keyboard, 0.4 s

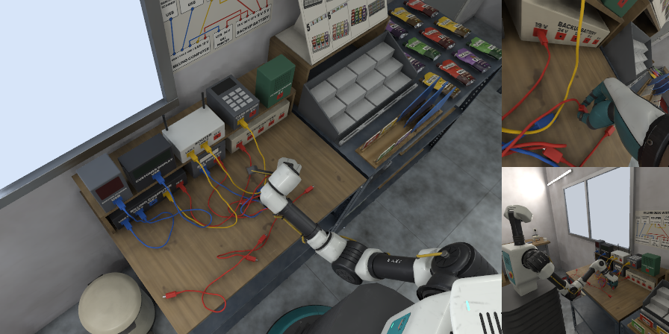R 155 1115 606, 2 100 -1, 24 0 97, 1, tips 15 34 124, 16 56 125, 6 44 67, -10 40 60, -21 40 54. Base. Camera 1967, 4 86 51, 100 -5 0

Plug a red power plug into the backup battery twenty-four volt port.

> d1 r13 w2 k3 q10 x1 middle 0 0 -2 ring 0 1 -1 little 0 1 -1
